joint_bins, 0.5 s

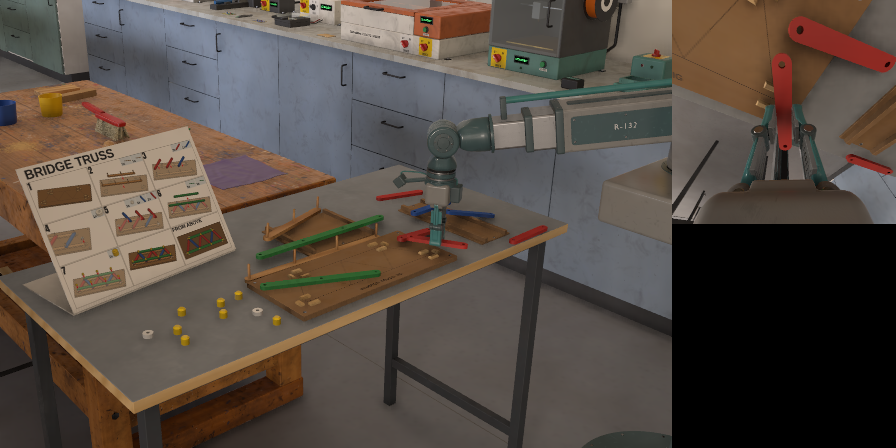R joints -43 81 41 48 0 -81 14, 443 375 51, -1 1 -100, 49 -87 -1, 19. Torso joints 671. Base. Camera -704 1674 790, 70 -61 -38, -65 -76 1

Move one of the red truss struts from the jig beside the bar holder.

147 116 115 115 128 139 148 0 128 128 128 128
